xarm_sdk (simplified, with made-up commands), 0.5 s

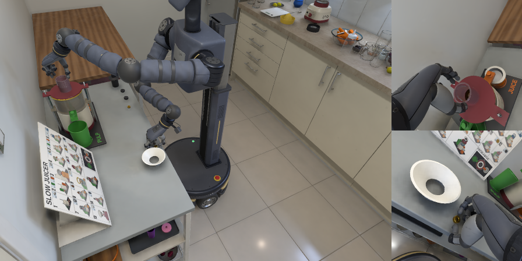R 326 166 736, 3 0 -100, 100 0 3, 16, tips 17 25 106, 17 69 108, 6 44 74, -10 40 66, -22 39 60. L 654 -145 1070, 0 -1 -100, -84 55 -1, 57, tips 15 -9 124, 24 -81 125, 5 -81 125, -10 -43 56, -22 -42 51. Base. Camera 560 1033 1718, -34 -63 -69, -90 44 4
right.set_servo_cartesian([325.7, 165.7, 735.7, 178.0, 0.2, 90.2])
right.set_gripper_position(142)
right.move_thumb(16.7, 25.2, 105.9)
right.move_index(17.1, 68.7, 107.7)
right.move_middle(6.4, 43.7, 74.1)
right.move_ring(-10.2, 40.1, 66.2)
right.move_little(-21.6, 39.2, 59.8)
left.set_servo_cartesian([654.1, -144.7, 1069.8, -179.7, -0.5, -123.1])
left.set_gripper_position(504)
left.move_thumb(14.5, -9.4, 124.4)
left.move_index(23.7, -81.3, 125.4)
left.move_middle(5.4, -81.2, 125.4)
left.move_ring(-9.9, -42.8, 56.3)
left.move_little(-21.9, -42.2, 51.1)
base.move(0.0, 0.0, 0.0)

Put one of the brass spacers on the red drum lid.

right.set_servo_cartesian([325.3, 166.1, 734.4, 178.2, -0.2, 90.6])
right.set_gripper_position(139)
right.move_thumb(16.8, 25.0, 106.2)
right.move_index(16.9, 68.4, 107.8)
right.move_middle(6.3, 43.7, 73.8)
right.move_ring(-10.2, 40.1, 65.8)
right.move_little(-21.0, 39.1, 59.9)
left.set_servo_cartesian([653.6, -144.5, 1093.8, -179.7, -0.5, -123.1])
left.set_gripper_position(642)
left.move_thumb(15.5, -2.9, 124.3)
left.move_index(23.7, -90.2, 125.5)
left.move_middle(5.8, -90.1, 125.4)
left.move_ring(-9.8, -41.1, 62.7)
left.move_little(-20.9, -38.2, 58.0)
